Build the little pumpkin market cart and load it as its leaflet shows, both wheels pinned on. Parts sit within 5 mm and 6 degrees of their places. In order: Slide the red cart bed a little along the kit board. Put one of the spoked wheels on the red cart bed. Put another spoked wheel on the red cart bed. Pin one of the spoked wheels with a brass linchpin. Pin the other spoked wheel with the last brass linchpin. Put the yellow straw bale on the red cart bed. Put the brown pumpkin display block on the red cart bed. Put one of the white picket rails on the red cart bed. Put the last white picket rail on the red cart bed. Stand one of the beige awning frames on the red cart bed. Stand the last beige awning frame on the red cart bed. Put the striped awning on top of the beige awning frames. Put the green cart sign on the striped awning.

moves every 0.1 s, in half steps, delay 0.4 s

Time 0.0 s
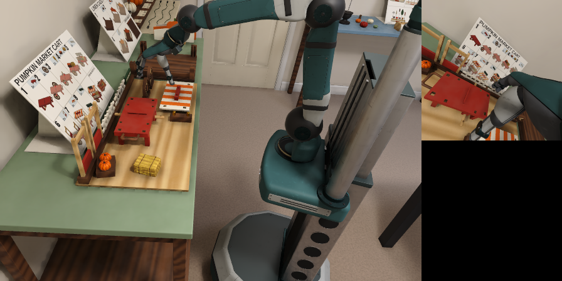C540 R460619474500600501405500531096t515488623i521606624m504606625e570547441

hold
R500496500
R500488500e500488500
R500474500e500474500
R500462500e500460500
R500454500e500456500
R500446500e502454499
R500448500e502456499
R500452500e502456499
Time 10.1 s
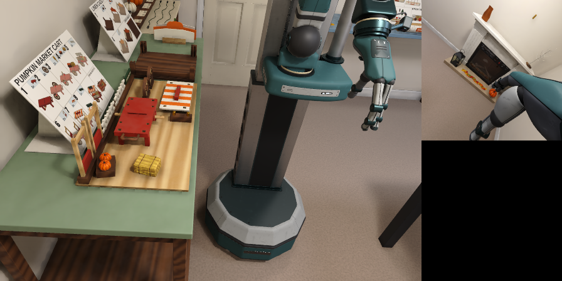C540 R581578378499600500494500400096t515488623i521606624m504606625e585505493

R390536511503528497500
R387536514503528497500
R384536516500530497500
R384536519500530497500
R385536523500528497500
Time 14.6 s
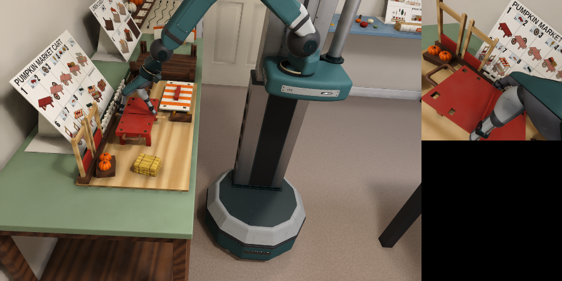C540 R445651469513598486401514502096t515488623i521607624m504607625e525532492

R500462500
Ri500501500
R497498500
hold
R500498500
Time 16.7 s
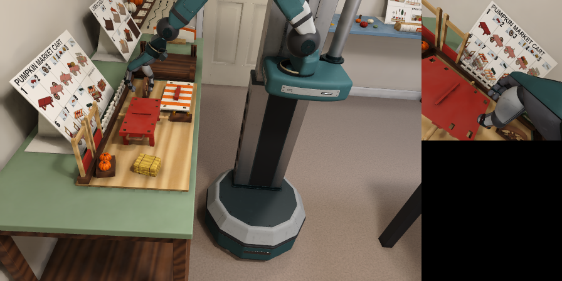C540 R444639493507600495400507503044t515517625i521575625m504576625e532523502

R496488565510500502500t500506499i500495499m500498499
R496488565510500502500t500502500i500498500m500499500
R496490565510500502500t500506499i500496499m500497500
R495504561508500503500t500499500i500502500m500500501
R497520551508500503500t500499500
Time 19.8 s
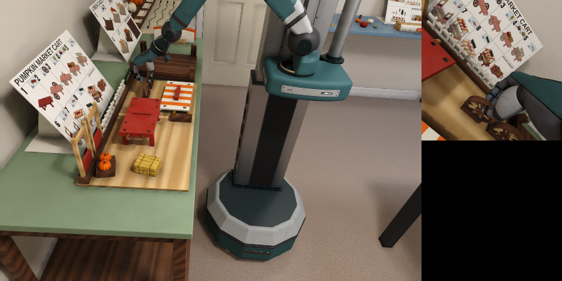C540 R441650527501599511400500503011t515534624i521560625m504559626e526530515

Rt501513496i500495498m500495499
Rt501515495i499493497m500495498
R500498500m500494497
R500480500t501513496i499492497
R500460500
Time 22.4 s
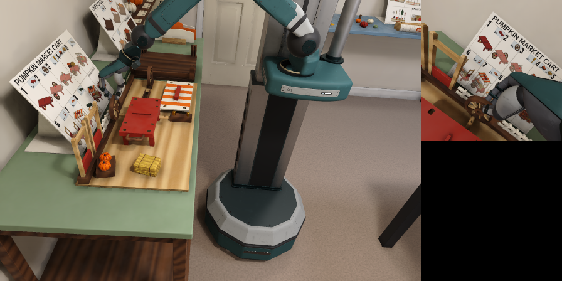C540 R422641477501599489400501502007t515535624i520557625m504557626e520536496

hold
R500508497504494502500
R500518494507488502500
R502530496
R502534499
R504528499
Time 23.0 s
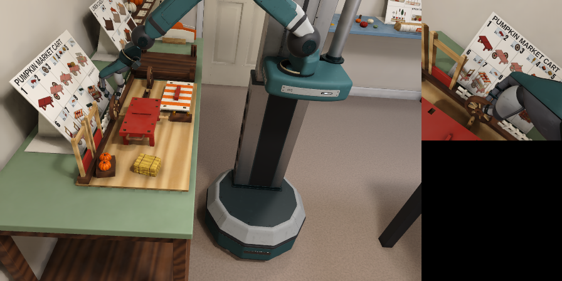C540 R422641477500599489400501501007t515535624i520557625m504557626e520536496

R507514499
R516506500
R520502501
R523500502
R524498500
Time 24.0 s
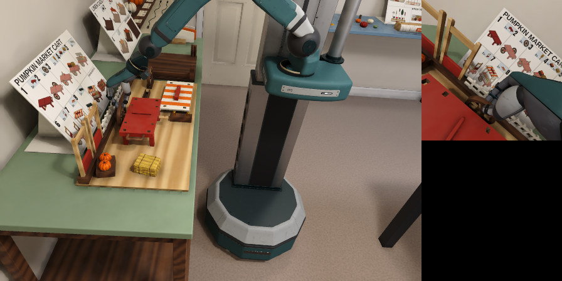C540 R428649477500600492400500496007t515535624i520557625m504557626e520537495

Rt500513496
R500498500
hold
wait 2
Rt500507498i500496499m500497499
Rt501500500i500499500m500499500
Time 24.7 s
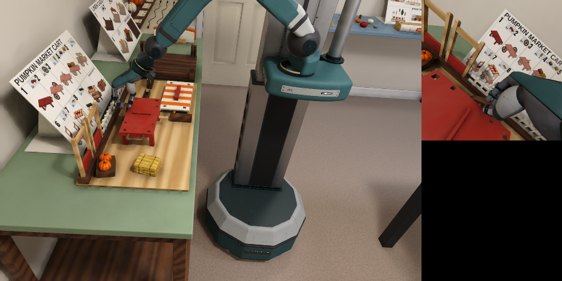C540 R432649476500600492400500496007t515535624i520557625m504557626e522534495

Rt500498500i500502500m500502500
Rt500496500i500504500m500504500
Rt500492500i500509500m500509500
Rt500493500m500509500
Rt500496500i500505500m500506500
hold
Rm501500500
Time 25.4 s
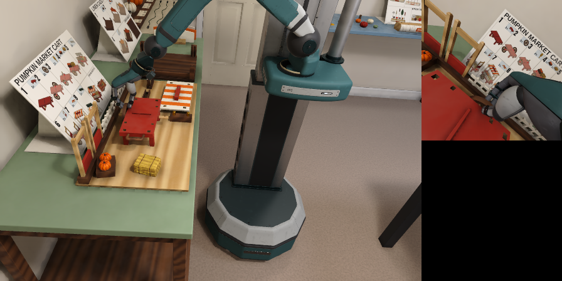C540 R432649476500600492400500496012t515533624i521560625m504559626e522534495

hold
R500488500
R501466502
R504448520503500500500
R508442552507500502500
R511452586510502502500
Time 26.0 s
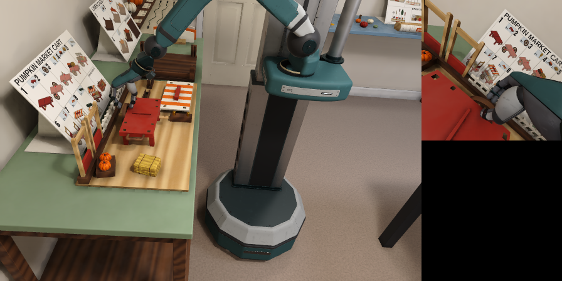C540 R432649477500600492400500496026t515526624i521567625m504567626e522534495

R515472612513504502500
R517488623514504501500
R516492627516504500500
R517494629516504500500
R517492632516504500500
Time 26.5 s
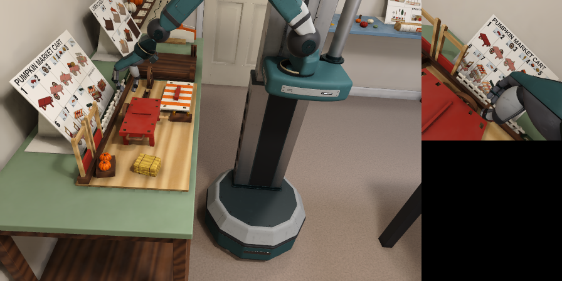C540 R433637489499600497400499497026t515527624i521567625m504567626e528527499

R517494632517502498500
R518494633517502498500
R518498630516504497500
R517506626516504497500
R513526600511502498500
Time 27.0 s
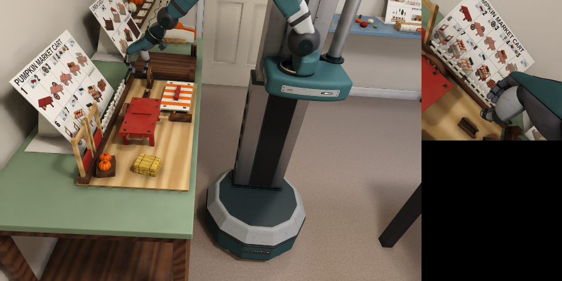C540 R438635521499600510400499500026t515527624i521567625m504567626e532524510

R508550557507502499500
R504552523
R501530507
R501508504
R501500502
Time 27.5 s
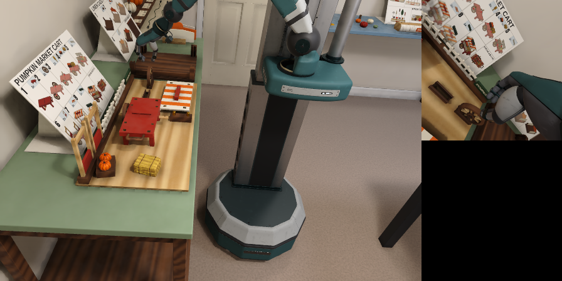C540 R442638550501598522400501503026t515527624i521567625m504567626e533525521

hold
hold
hold
R499516498
R497532500
R497536500
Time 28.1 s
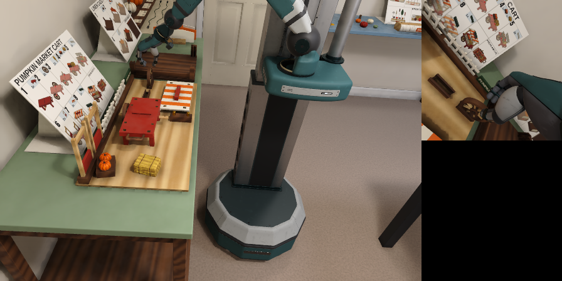C540 R442643552501597522400501503026t515527624i521567625m504567626e529529523

R499526498
R502514499
hold
hold
hold
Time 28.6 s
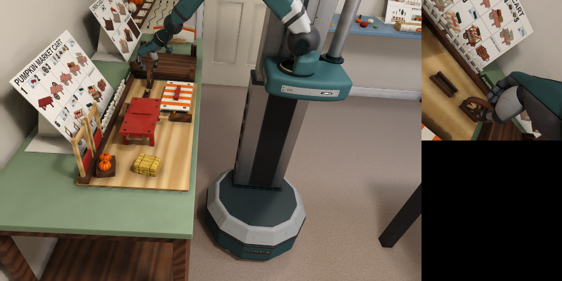C540 R441649552501597522400501503026t515527624i521567625m504567626e527531524

Rt500505500i501495500m500494500
hold
Rt500505500i500495500m500494499
Rt500505500i500495500m500494499
Rt500504500i500495500m500494500
Rt500505500i500495500
Rt500500499i500495500m500501500
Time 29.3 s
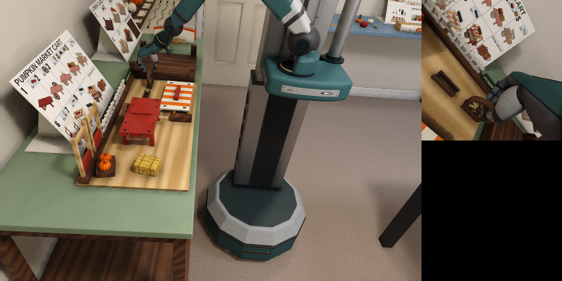C540 R442650552501597522400501503019t515530625i521564625m504563626e526532524

Rt500500499
Rt500507498i500497498m500496498
Rt501513497i499495498m500494499
Rt501517496i499493497m500493498
Rt501515496i499492497
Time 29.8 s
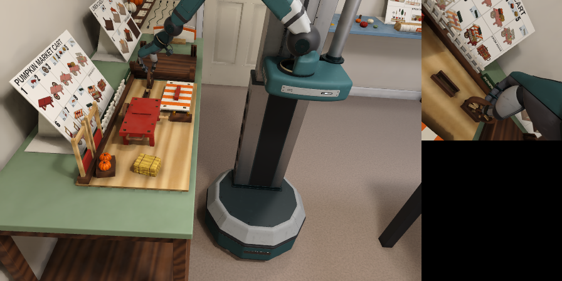C540 R442650552501597522400501503010t515533625i521558626m504558626e526532524

R500490500
R500470500t501513495
R502452499
R503442495
R516446476498500501500
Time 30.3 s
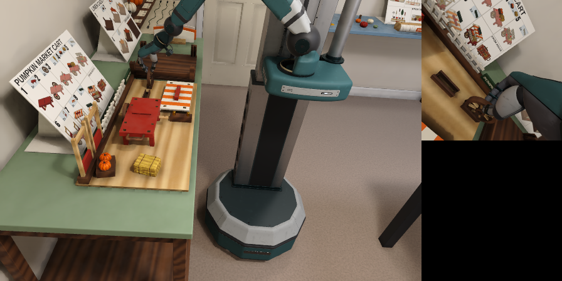C540 R442650552501597522400501503008t515535625i521557625m504557626e526532524

R536454444494500502500
R555470417490500501500
R563486405489500502500
R565498401487500501500
R565502401487500501500
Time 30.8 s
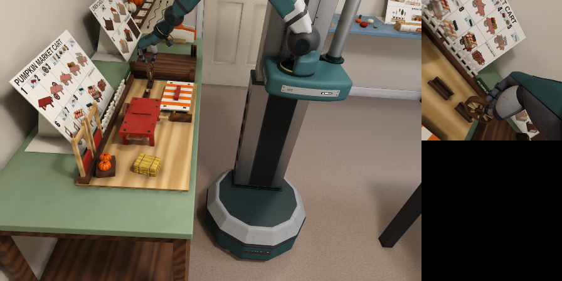C540 R443639550501598522400500503007t515535624i521557625m504557626e532526522

R566500400486500499500
R566500400484500500500
R565502398483500499500
R565502398483500499500
R564502397482498497500
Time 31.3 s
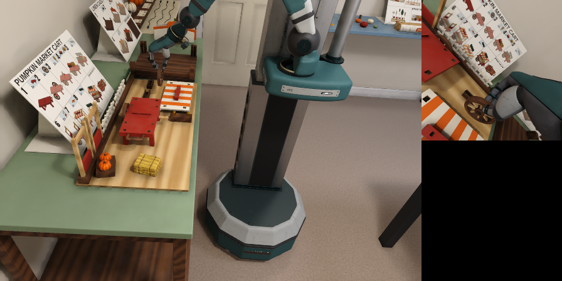C540 R458635526498599512400498503007t515535624i521557625m504557626e544516512

R564502397482498497500
R558504396482498497500
R548504394479498497500
R512510404483498496500
R455516433489500496500
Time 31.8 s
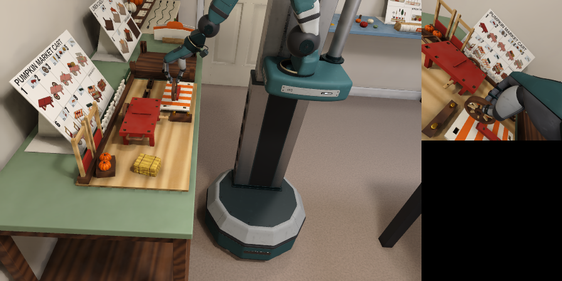C540 R475635501498600499400498503007t515535624i521557625m504557626e554510505

R430530463t501513496m500493496
R447548482
R478546493
R493526498
R497508500
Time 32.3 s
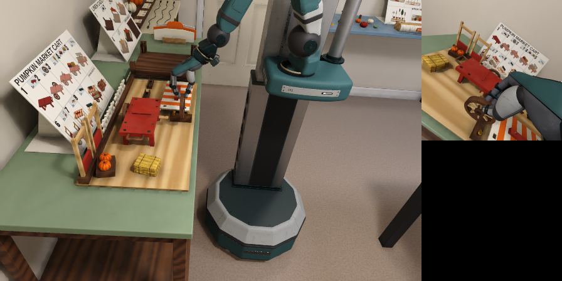C540 R480637479501599485400501501007t515535624i521557625m504557626e554511498

hold
hold
hold
hold
hold
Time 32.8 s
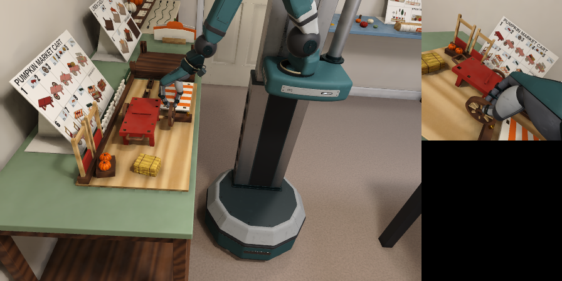C540 R473645477501599484400501502007t515535624i521557625m504556625e543516496

R497506497506492500500
R496510495510486502500
R495516494508488501500
R495516497
R489512499
R482504500t500513496
R476500500
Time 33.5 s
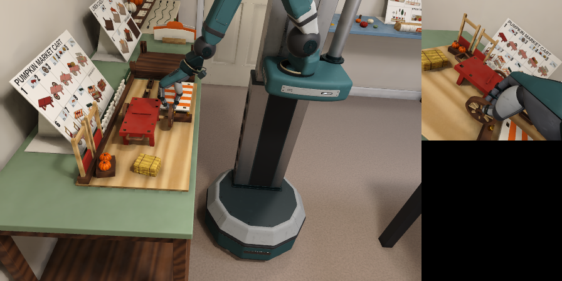C540 R472647476501599489400501496007t515535624i521557625m504556625e542517496

R473500500501500502500
R469500501
R469500501
R479498500
R490498501
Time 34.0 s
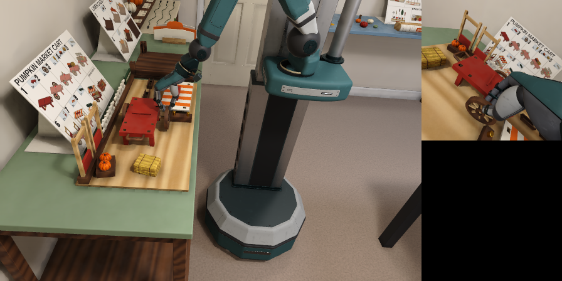C540 R468649476502599490400501495007t515534624i521557625m504556625e538519495

hold
R500500500
hold
hold
hold
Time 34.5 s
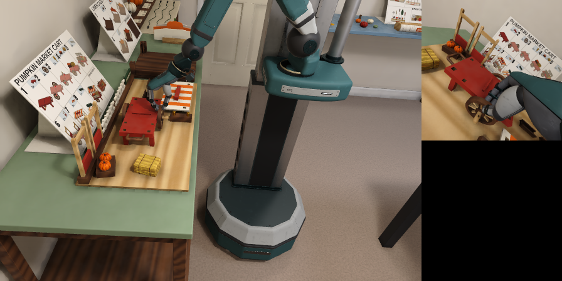C540 R463649476501600490400501495007t515534624i521557625m504556625e536521495

Rt499506499i500496499m500497499
R500500500502500499500t499500500i500499500m500499500
Rt500498500i500502500m500502500
Rt500496500i500504500m500504500
R500500500500500500500t500493500i500510500m500509500
Rm500509500
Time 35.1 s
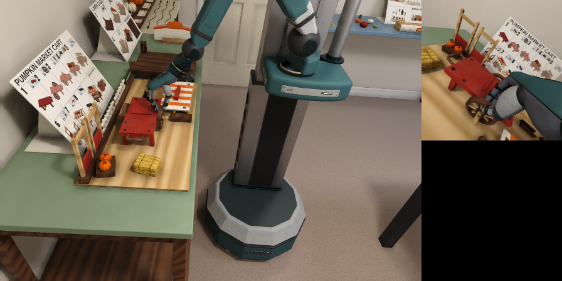C540 R463649476501600490400501495008t515534625i521557625m504556625e536521495

Rt500497500i500506500
hold
hold
hold
R500488500
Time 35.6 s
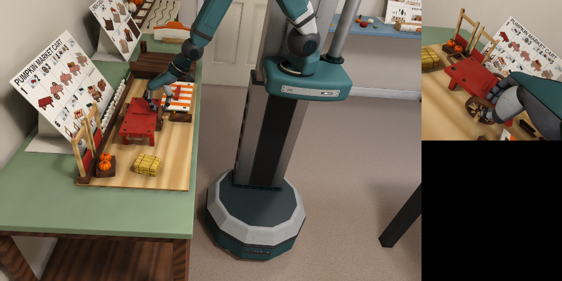C540 R463649476502600490400501494025t515526625i521566626m504565625e536521495

R500468500
R500452500
R500444500
R500454500
R500476500
R500494500
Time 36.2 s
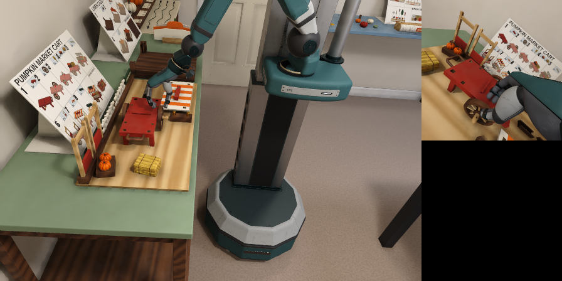C540 R463645476501600490400501494026t515527625i521567625m504567625e538520495

hold
hold
Rt500499500i500502501m501499500
Rt500491501i499511502m501493496
Rt500477502i497525502m501481478
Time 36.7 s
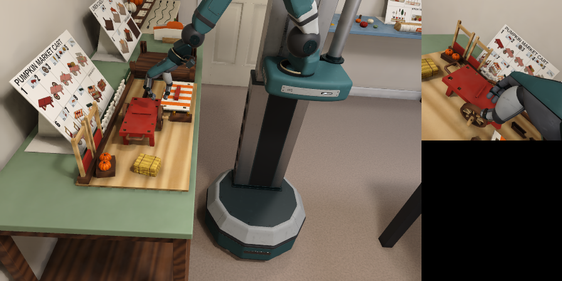C540 R463637476502600490400501494026t515527625i521567625m504567625e544516496

Rt500469500i495531499m501479462
Rt500470497i495527496m502487459
Rm502495472
Rm500499488
Rm500499495
hold
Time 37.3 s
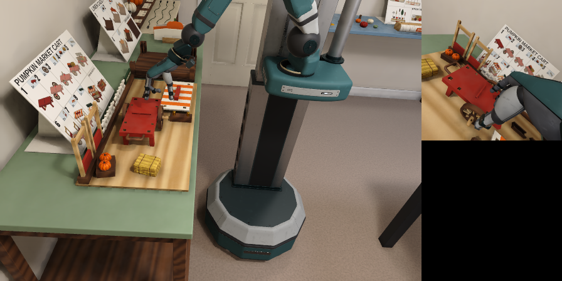C540 R463637476502600490400501494055t515501626i517596627m506546595e544516496

Rm500500498
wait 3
R515498505511486498500t501508501i500486502
R529496512522472494500t501511501i500482498
R540494515527462492500t500514501i500484496
R541494517529460491500t500511497i500487485
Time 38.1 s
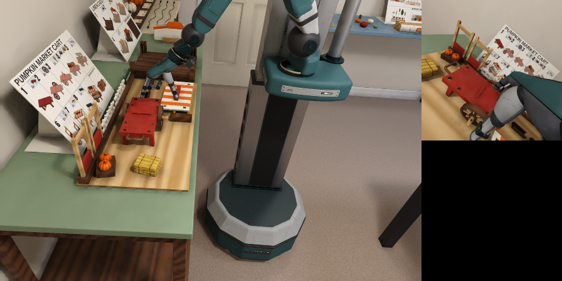C540 R463637476502600490400501494072t515488623i515606623m506544574e544516496

R539494517529456491500t500511490i501489485
R537498515529456491500t500513483i501490489
R534498515526456490500t500510485i501490495
R530500516526454490500t501511491i501490499
R526502514525454489500t501511497i501488500
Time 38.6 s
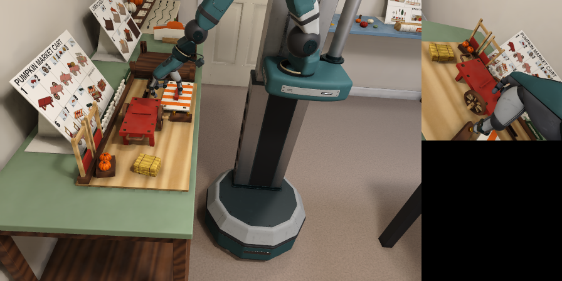C540 R470636480506599509404509472047t515503624i515584619m506544574e548513497

R522506513523454490500t501510499i500495500
R516508512522454489500t501509499i501495500
R512510514522452489500t501506500
R505514512521452490500t501505500i500499500
R498518510519452489500t500499499i501495498m500500499
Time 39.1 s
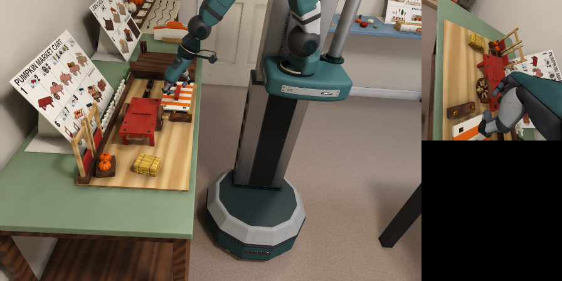C540 R478636485505594535424526440021t516520607i517568608m506544574e552512498

R491522508518452487500t500500499i500499500m501500500
R483524507516450488500i500498499m501500500
R480528507515450490500t501507497i501494497m500500498
R480530507514452488500t500501500i500499500m499500500
R480538507512454489500t500505499i500496499m499500498
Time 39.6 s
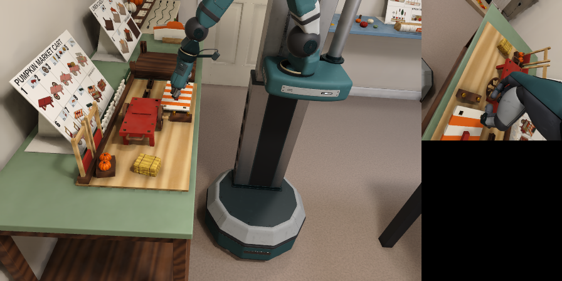C540 R480639488495585552458545421008t518530607i518563608m506544574e549513497

R481548506509460492500t500499502i499504502m500500502
R490556504506476495500
R497556503
R500536500500498500500
R500514500
